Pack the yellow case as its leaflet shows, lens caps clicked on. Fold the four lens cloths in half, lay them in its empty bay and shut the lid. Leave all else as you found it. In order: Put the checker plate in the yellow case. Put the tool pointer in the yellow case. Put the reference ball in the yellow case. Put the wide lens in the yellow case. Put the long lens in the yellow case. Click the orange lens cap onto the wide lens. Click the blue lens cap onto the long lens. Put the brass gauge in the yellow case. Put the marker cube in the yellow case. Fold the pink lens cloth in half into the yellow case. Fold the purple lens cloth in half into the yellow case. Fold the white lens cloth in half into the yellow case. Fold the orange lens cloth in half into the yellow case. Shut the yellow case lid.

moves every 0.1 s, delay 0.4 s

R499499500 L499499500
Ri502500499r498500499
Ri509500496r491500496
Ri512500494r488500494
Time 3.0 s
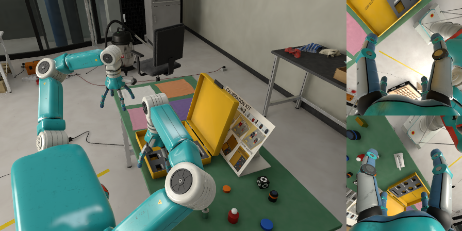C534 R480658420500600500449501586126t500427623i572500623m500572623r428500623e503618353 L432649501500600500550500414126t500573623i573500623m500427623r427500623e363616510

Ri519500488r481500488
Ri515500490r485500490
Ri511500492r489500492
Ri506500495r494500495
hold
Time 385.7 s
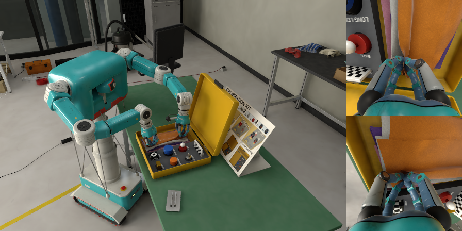C534 R465729524518598505589486457002t500490621i505500620m500506620r493500620e395678482 L505726539493598483409501542003t500507624i508500624m500490625r493500624e477670614

R499501501
R500501501
hold
hold
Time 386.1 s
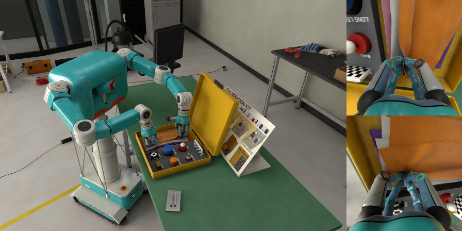C534 R465730525518598505589486457002t500490621i505500620m500506620r493500620e395678482 L505726539493598483409501542003t500507624i508500624m500490625r493500624e477670614

hold
hold
hold
hold
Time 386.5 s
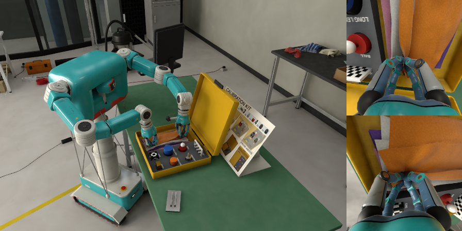C534 R465730525518598505589486457002t500490621i505500620m500506620r493500620e395678482 L505726539493598483409501542003t500507624i508500624m500490625r493500624e477670614

hold
hold
R499499501498500499500
R500498501496500498500
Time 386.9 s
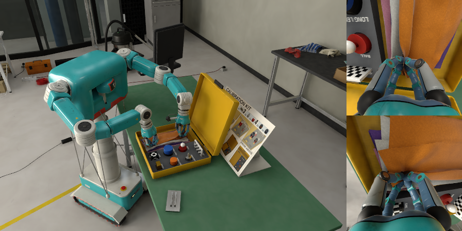C534 R465730525518598505589486457002t500490621i505500620m500506620r493500620e395678483 L505726539493598483409501542003t500507624i508500624m500490625r493500624e477670614

R500498502495499498500
R501498502495499498500t500511494i485500490m500485490r516500490
R501498502495500497500t500509495i487500492m500487492r514500492
R500498502495500497500t500508496i488500493m500489493r513500493
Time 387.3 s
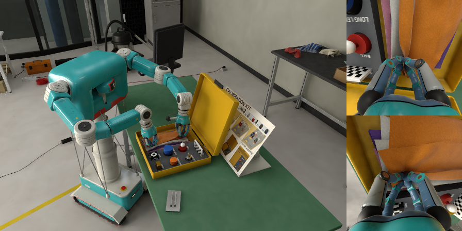C534 R465730525518598505589486457002t500490621i505500620m500506620r493500620e395678483 L505726539493598483409501542003t500507624i508500624m500490625r493500624e477670614

Rt500507496i489500494m500490494r512500494
Rt500507497i490500495m500491495r511500495
Rt500506497i492500495m500493496r509500495
Rt500505498i493500496m500494497r508500496
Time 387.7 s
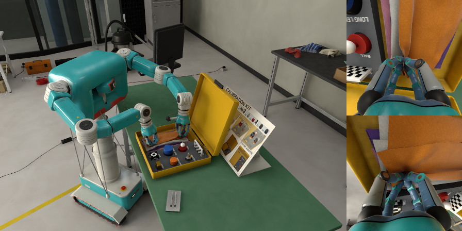C534 R466730526522598497589479459002t500490621i505500620m500506620r493500620e397677483 L505726539493598483409501542003t500507624i508500624m500490625r493500624e477670614

Rt500503499i496500498m500497499r505500498
R500499500t500502499i497500499m500499500r503500499
R500500500t500501499i499500500r502500499
Rt500501500i499500500m500499500r501500500
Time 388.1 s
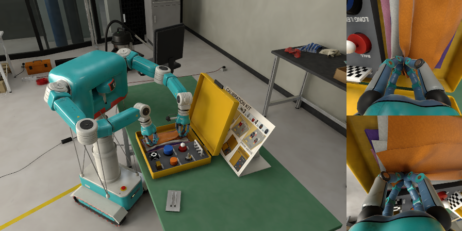C534 R466730526523597494589477460003t500490622i506500621m500506620r493500621e397677484 L505726539493598483409501542003t500507624i508500624m500490625r493500624e477670614

Rt500501500i499500500m500499500
R500499501t500500501i501500500m500501500r499500500
R500498502t500497501i505500501m500505501r496500501
R500497503t500495501i509500501m500508501r493500501
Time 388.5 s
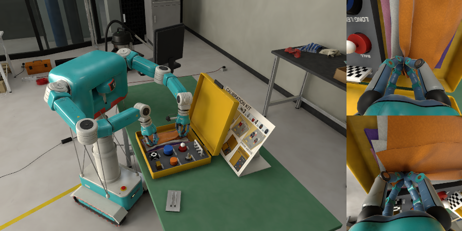C534 R466730526523597494589477460005t500489622i506500621m500508621r492500622e397677484 L505726539493598483409501542003t500507624i508500624m500490625r493500624e477669614

R500497503t500496500i507500501m500506501
R500497503t500494500i508500501m500507501r493500501
R501498503t500497500i504500500m500504500r496500500
R501498503t500495500i506500500m500505500r494500500
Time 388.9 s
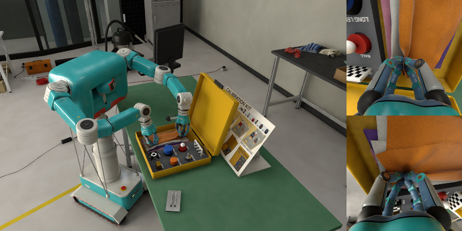C534 R466730526523597494589477460008t500488623i508500622m500510622r490500622e397677484 L505726539493598483409501542003t500507624i508500624m500490625r493500624e477670614

R500498503i504500500r496500500
R500498503t500495500i506500500m500505500r495500500
R500498503i504500500
R500498502
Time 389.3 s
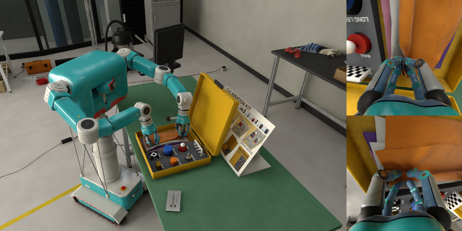C534 R467729527523597494589477460020t500483623i516500623m500517623r484500623e398677485 L505726539493598483409501542003t500507624i508500624m500490625r493500624e477669614

hold
Rr499500500
hold
hold
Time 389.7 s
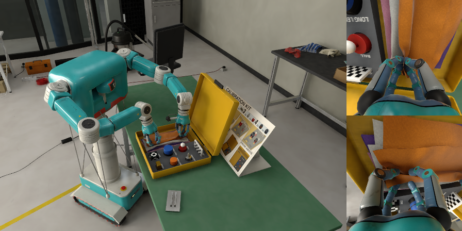C534 R467729528523597494589477460031t500478623i522500623m500522623r478500623e399677485 L505726539493598483409501542003t500507624i508500624m500490625r493500624e477669614

R499497500
R499496500501500501500 L499498499499500500500t500486491i478500486m500523486r519500487
R499495500502500501500 Lt500497496i493500494m500509494r506500495
R499496501503500501500 Lt500502499i500500498m500501498r499500499
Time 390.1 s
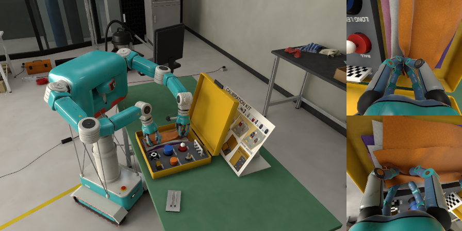C534 R467729529523597494589477460033t500477623i523500623m500523623r477500623e399677485 L505726539493598483409501542003t500507624i508500624m500490625r493500624e477669614

R499496501503500500500 L499498499499500499500t500508499i507500498m500495498r493500499
R499496500502500500500 Lt500505500i503500499m500498498r495500500
R499496500502500500500 Lt500510500i509500499m500493499r490500500
R499496501502500501500m500501500 L499498500499501500500t500505500i505500500m500496500r494500500
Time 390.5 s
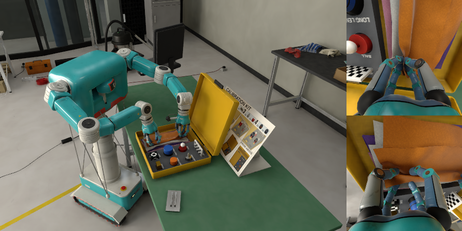C534 R467728528522597495589478460033t500477623i523500623m500523623r477500623e399677485 L505726538493598482409502542004t500507624i508500625m500490625r493500624e477670614

R499496501502500501500 L499497499t500506500i506500500m500494500r494500500
R499495501502500500500t500499500i501500500r499500500 L500497499499500500500i505500501m500495501r495500501
R499496501503500500500m500501500 L500497499499500499500t500504500i505500500m500495500r495500500
R499497502t500496500i504500500m500503500r496500500 L499497499499500499500t500504500i505500500m500495500r495500500
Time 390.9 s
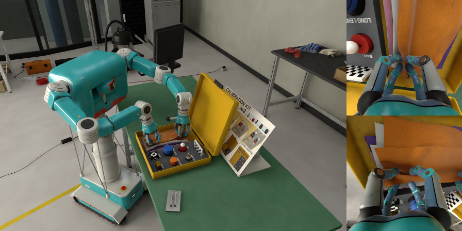C534 R467727529522598499589480459033t500477623i523500623m500523623r477500623e398677484 L505726538494598481409503542015t500514623i514500623m500486623r486500623e478670614

R500497502502500500500i503500500m500503500r497500500 L499497499499500500500i503500500
R500496503502500499500t500496500i504500500m500504500r496500500 L500496499498500500500t500503500i503500500m500496500r497500500
R500497504t500497500i504500500m500504500r496500500 L500495498498500499500
R499498505501500498500t500497500i504500500m500504500r496500500 L501495498t500503500i503500500m500497500r497500500
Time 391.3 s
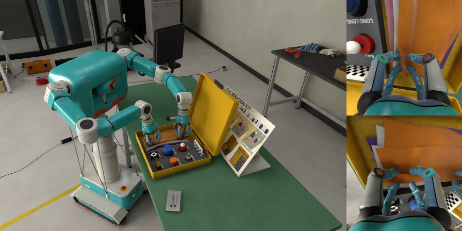C534 R467726529521598502589482458034t500476623i524500623m500524623r476500623e397677484 L505726537494598480410503543026t500520623i520500623m500481623r480500623e478670614

R500498505502500498500t500496500i504500500m500505500r496500500 L500495498498500499500
R499498503t500496500i504500500r496500500 L500495498t500503500i503500500m500497500r497500500
R499499503501500499500t500495500i505500500m500505500r495500500 L500496500499500499500
R499500503501500499500 L500495499499500499500
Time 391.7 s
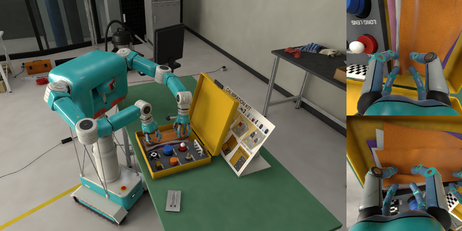C534 R467725530521598505589483458042t500472623i527500623m500527623r473500623e397677484 L505725537495597478410505543034t500524623i524500623m500476623r476500623e478669615

R500500502501500499500t500498500 L500493499
R500500502 L500490499499500500500
R499501502 L499489499499500500500
R499502502 L499489499
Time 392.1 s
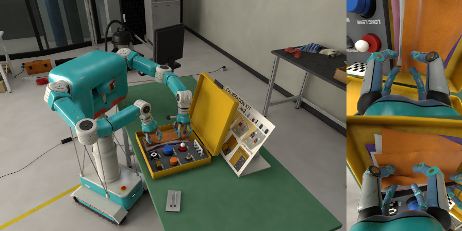C534 R467725532524597507589482457053t500467623i533500623m500533623r467500623e397678484 L505723535496597476410507543041t500527623i527500623m500473623r473500623e479669615

R499502501500500499500 L499489499
R499503500 L500489500499500500500
R499503500 L500489500
R500502501 L500489500
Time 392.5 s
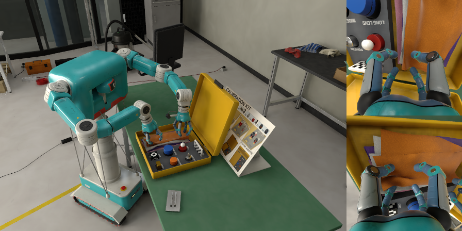C534 R467726532524597508588481457057t500465623i535500623m500535623r465500623e397679484 L505721535496597475410508542042t500528623i527500623m500472623r473500623e479667616

R500502501500500499500 L499489499
R499502500 L499490499
L499493500
R499499501
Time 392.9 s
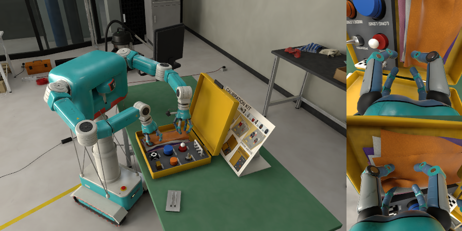C534 R467728533525596508588481457057t500465623i535500623m500535623r465500623e396680484 L506716535496596474410508542042t500528623i527500623m500472623r473500623e479665616

hold
hold
hold
hold
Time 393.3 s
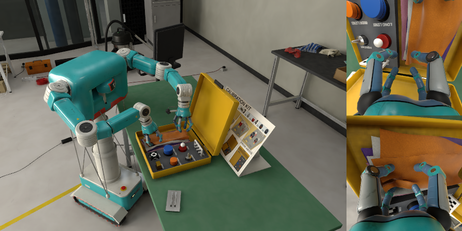C534 R467729533526596508588480457057t500465623i535500623m500535623r465500623e396680484 L505713534496596474410508542042t500528623i527500623m500472623r473500623e479664615

hold
R500500500
R500501500
R500502501
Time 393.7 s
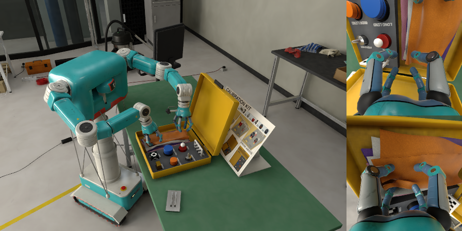C534 R467729533526596508588480457057t500465623i535500623m500535623r465500623e396680484 L506713534496596474410508542042t500528623i527500623m500472623r473500623e479663615

R500501501
R500501501
R500501501t500499500
hold
R499501500
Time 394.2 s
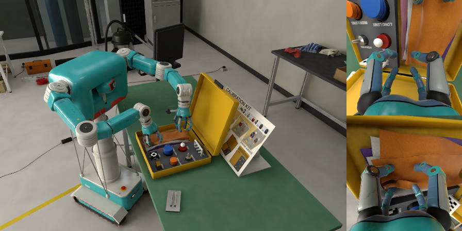C534 R468730533526596508588480457057t500465623i535500623m500535623r465500623e396681484 L506713534496596474410508542042t500528623i527500623m500472623r473500623e479664615

hold
hold
R500501500
hold
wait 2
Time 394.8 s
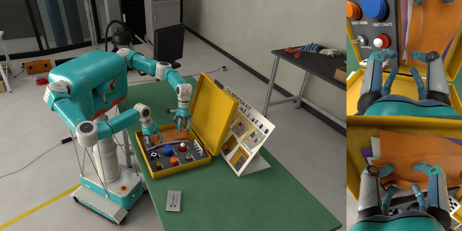C534 R468730533526596509588480457057t500465623i535500623m500535623r465500623e396681484 L506713534496596474410508542042t500528623i527500623m500472623r473500623e479664615

R500501500501500500500t500498501r499500500
R500501500502500500500t500496501i502500500m500502500r497500500
R500501501
R500501503t500493501i504500500m500504500r494500500
R500500504i504500500m500504500r493500500
R500500503t500492500r493500500
R500501503t500490500i504500500m500504500r492500500
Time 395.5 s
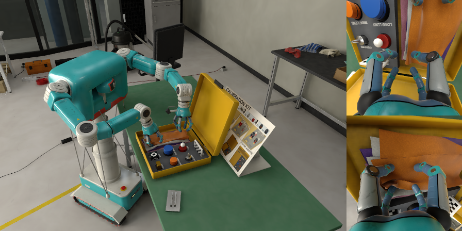C534 R468730533525596510588481457058t500464623i536500623m500535623r464500623e396681484 L505713534496596474410508542042t500528623i527500623m500472623r473500623e479664615

R500501503t500490500m500504500r493500500
R500500504t500489500i505500500m500505500r491500500
R500501504t500489500i505500500m500505500r491500500
R500501503t500488500i505500500m500505500r491500500
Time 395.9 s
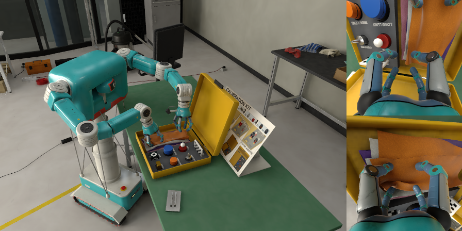C534 R468730534525596510588481457065t500461623i539500623m500539623r460500623e397681485 L506713534496596474410508542042t500528623i527500623m500472623r473500623e479664615

R500501503t500488500i505500500m500505500r491500500
R500501503t500489500i505500500m500505500r491500500
R500501503
Rt500495499i502500500m500502500r495500500
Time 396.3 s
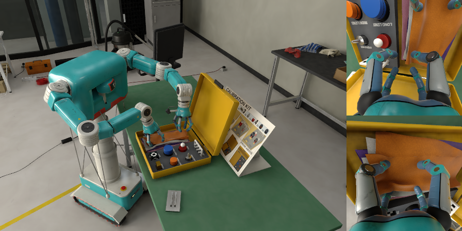C534 R469730535525596511588481457077t500454623i544500623m500544623r453500623e397681486 L506713534496596474410508542042t500528623i527500623m500472623r473500623e479664615

Rt500499500i498500500m500498500r498500500
Rt500508501i492500500m500492500r508500501
Rt500513500i486500499m500486499r515500500
Rt500515499i485500498m500485498r517500499
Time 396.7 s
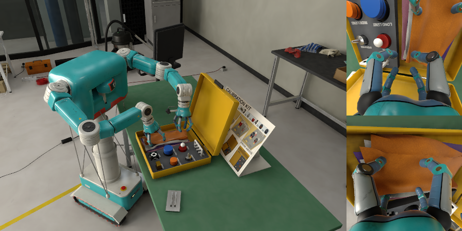C534 R469729536525596511588482457091t500444623i549500623m500549623r447500623e398681486 L506713534496596474410508542042t500528623i527500623m500472623r473500623e479664615

Ri491500499m500491499r511500499
Rt500508499i494500499m500494499r507500499
Rt500506500i497500500m500497500
Rr502500500
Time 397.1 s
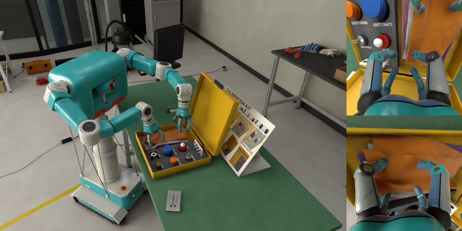C534 R469730536525596510588482457075t500452623i540500623m500540623r455500623e398681487 L505713534496596474410508542042t500528623i527500623m500472623r473500623e479664615

Rm500499501
Ri500500501
Rt500501501m500500501
hold
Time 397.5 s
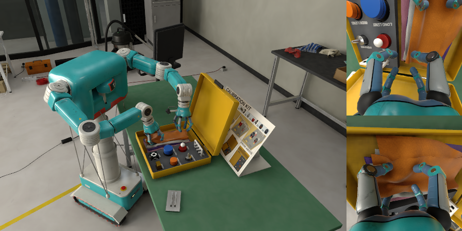C534 R469730536525596510588481457059t500461622i533500622m500533622r463500622e398682486 L506713534496596474410508542042t500528623i527500623m500472623r473500623e479664615

R499499500
R498500500
R497501499t500501500
R496501499
R496501499
R496501499
R496501499
R496501499
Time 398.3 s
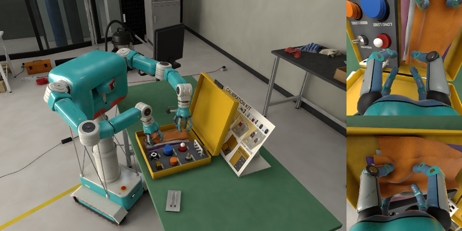C534 R469730536525596510588481457056t500464623i533500623m500533623r464500622e398682486 L506713534496596474410508542042t500528623i527500623m500472623r473500623e479664615

R496501499t500499500
hold
hold
Rr500500501
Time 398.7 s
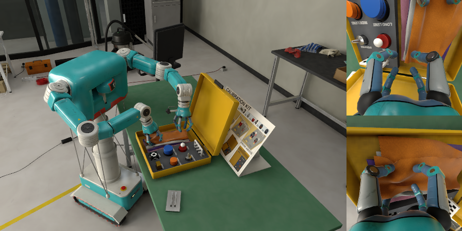C534 R468730536526596511588481457054t500465623i533500623m500533623r464500622e397682485 L506713534496596474410508542042t500528623i527500623m500472623r473500623e479664615

Rt500499501
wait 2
R499498500i499500500m500499500
R499497500t500499500
R499496500
R499492500r501500500
R499488500
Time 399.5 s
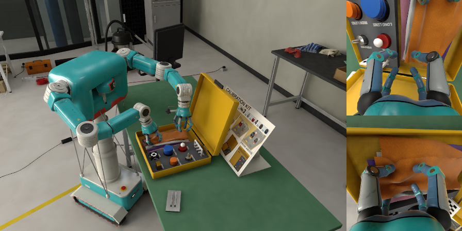C534 R467730535525596511588481457053t500466623i533500623m500533623r465500623e396682485 L506713534496596474410508542042t500528623i527500623m500472623r473500623e479664615

R499487500
R499487500t500493500i510500500m500510500r493500500
R498487499t500485500i518500500m500518500r485500500
R498487499
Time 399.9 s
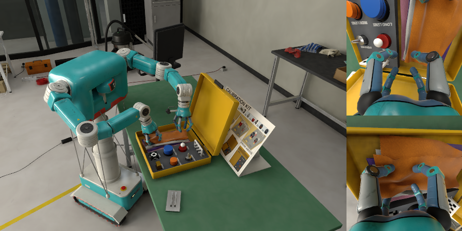C534 R467729535525596510588481457053t500465623i532500623m500532623r465500623e396681485 L506713534496596474410508542042t500528623i527500623m500472623r473500623e479664615

R498487498i511500500
R497487498t500497500
R497487498
R497487498
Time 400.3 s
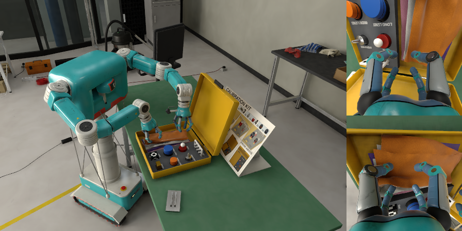C534 R466724535526596510588481457067t500459623i539500623m500539623r460500623e396679484 L506713534496596474410508542042t500528623i527500623m500472623r473500623e479664615

R497489499
R498492499
hold
hold
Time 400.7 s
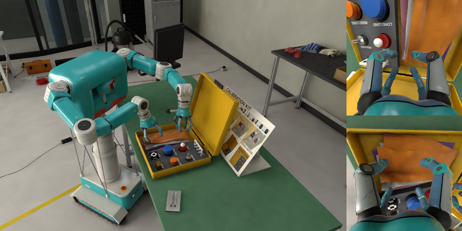C534 R466720534526596510588481457085t500450623i550500623m500549623r451500623e396676483 L506713534496596474410508542042t500528623i527500623m500472623r473500623e479664615

hold
R501499501498500500500t500499500i501500500m500501500r498500500
R504499501495500499500t500497500i503500500m500503500r497500500
R508499502492500498500r497500500
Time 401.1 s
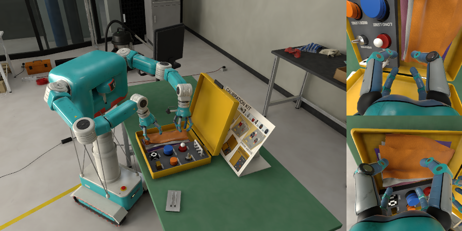C534 R465716533526596510588481457086t500450623i550500623m500549623r451500623e396675482 L506713534496596474410508542042t500528623i527500623m500472623r473500623e479664615

R510500502490500497500t500497500i503500500m500504500r497500500
R510501502489501497500t500497500i503500500r497500500
R510501503490501497500t500497500i503500500m500503500r497500500
R511500503490500497500t500497500i503500500m500503500r496500500
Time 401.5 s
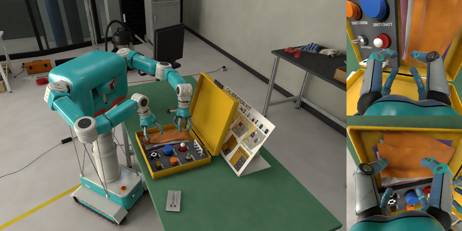C534 R466716533526596506588478458089t500448623i551500623m500551623r449500623e397674483 L506713534496596474410508542042t500528623i527500623m500472623r473500623e479664615

R511500502489500498500i503500500m500503500
R510500502489500498500t500497500i504500500m500504500r496500500
R509501502490500497500
R508502502491500497500t500497500i503500500m500503500r497500500
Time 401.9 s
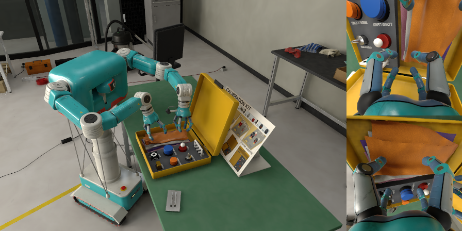C534 R471717534530595491587469461096t500445623i555500623m500554623r446500623e402672488 L506713534496596474410508542042t500528623i527500623m500472623r473500623e479664615

R507504502493500498500
R504506502
R501508501
R499510500
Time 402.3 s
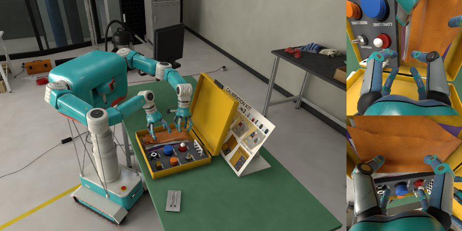C534 R476718534533591476586460467103t500442623i558500623m500558623r442500623e408670493 L506713534496596474410508542042t500528623i527500623m500472623r473500623e479664615

R499510500
R500507501
R500504501
R499501500
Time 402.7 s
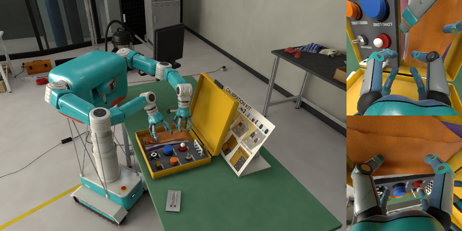C534 R478721534534590472585458468105t500440623i559500623m500559623r440500623e410671496 L506713534496596474410508542042t500528623i527500623m500472623r473500623e479664615

R499500500
hold
hold
hold
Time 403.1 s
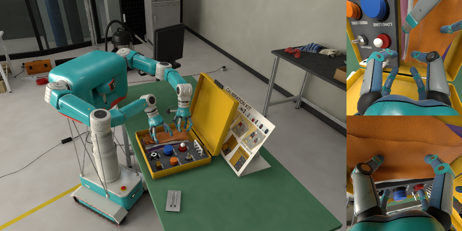C534 R478725534534590472585458468106t500440623i559500623m500559623r440500623e409673497 L506713534496596474410508542042t500528623i527500623m500472623r473500623e479664615

hold
hold
R499499501
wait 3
R499499502
R498500503
R498500503
